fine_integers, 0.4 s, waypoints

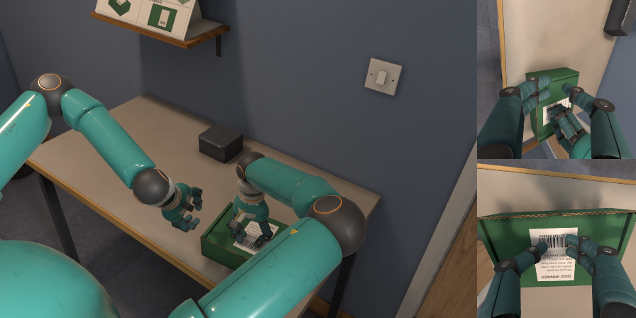R 543 -112 88, 2 0 -100, -4 100 0, 27, tips 0 -22 146, 12 21 146, -12 22 147. L 496 24 147, 58 2 -81, 81 3 58, 16, tips 0 17 145, 12 -16 147, -12 -16 147. Base. Camera -71 -435 871, 68 40 -61, 52 -85 2
54254,-11152,8820,-681,31242,50,2707,0,-2248,14576,1152,2142,14629,-1152,2197,14677,49625,2360,14712,18334,18993,6084,1599,0,1692,14533,1151,-1620,14674,-1152,-1615,14667,0,0,0

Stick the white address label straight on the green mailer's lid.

53587,-11231,8422,-674,31349,42,2885,0,-2428,14571,1151,2176,14638,-1152,2297,14749,49899,3186,15020,18776,19441,5483,1591,0,1663,14547,1152,-1649,14654,-1151,-1593,14646,1,-15,-1
